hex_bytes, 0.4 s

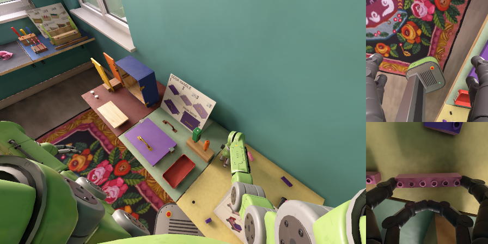R 277 920 348, 0 100 0, -47 0 -88, 88, tips 18 -50 146, 18 55 147, -18 5 138, -18 -5 139. L -530 628 205, 0 100 0, 51 0 86, 126, tips 18 74 147, 18 -74 147, -18 -74 147, -18 74 147. Base. Camera 955, 0 82 57, 100 0 0

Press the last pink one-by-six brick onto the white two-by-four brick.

A538F166380C8035BE6A780082E7E48007ED7E48007EB7FE8008227F2800800800800800800000800800800800800800800800800800800800800800800
